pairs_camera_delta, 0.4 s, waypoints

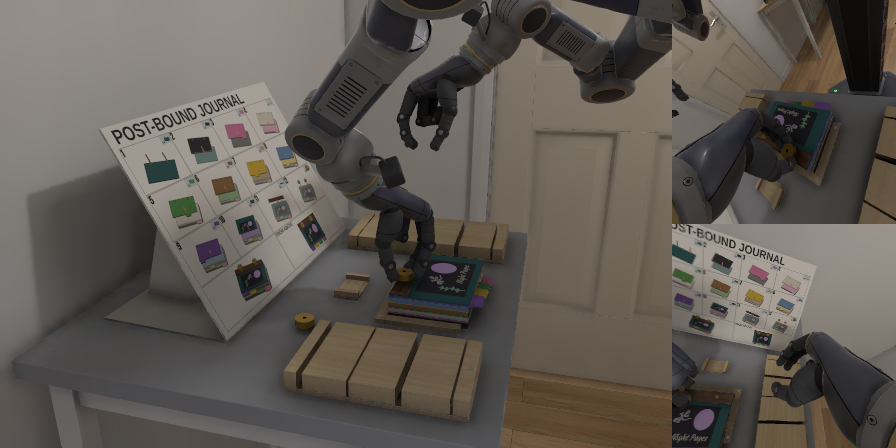R 137 -130 999, -16 99 6, -82 -17 55, 26, tips 15 27 124, 23 67 125, 6 68 126, -10 40 66, -21 39 60. L 92 60 863, 3 94 35, -84 21 -50, 18, tips 15 -29 124, 23 -62 125, 6 -61 125, -10 -43 56, -22 -41 51. Base. Camera 414, -3 -94 -34

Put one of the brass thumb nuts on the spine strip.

R: position x=+1 y=+0 z=+1 grip=+1 thumb thumb_x=+0 thumb_y=+0 thumb_z=+0 index index_x=+0 index_y=-1 index_z=+0 middle middle_x=+0 middle_y=+0 middle_z=+0 ring ring_x=+0 ring_y=+0 ring_z=+0 little little_x=+0 little_y=+0 little_z=+1 | L: position x=+1 y=+0 z=+0 rotation rx=+1.2 ry=+50.1 rz=+18.6 grip=-15 thumb thumb_x=+0 thumb_y=-13 thumb_z=-3 index index_x=-1 index_y=+5 index_z=-1 middle middle_x=-1 middle_y=+8 middle_z=-4 ring ring_x=+0 ring_y=+0 ring_z=+0 little little_x=+0 little_y=+0 little_z=+0 | base forward=+0 left=+0 turn_left=+0.0
